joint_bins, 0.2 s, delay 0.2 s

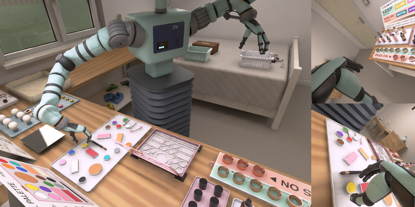R joints -40 56 21 87 -98 86 50, 128 -535 50, 0 0 -100, 44 90 0, 39, tips 13 14 104, 20 65 105, 5 65 105. L joints 112 79 -89 131 -127 86 -124, 418 176 411, 0 0 -100, -100 0 0, 81, tips 13 10 103, 18 -89 104, 3 -90 105. Torso joints 325. Base. Camera 863 -554 642, -73 43 -53, 53 85 -4

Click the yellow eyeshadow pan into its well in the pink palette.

132 125 123 124 127 125 126 122 128 128 128 128 128 128 128 128 128 128 128 128 128 128 128 128 255 128 128 128 128 128 128 128 128 128 128 128 128 128
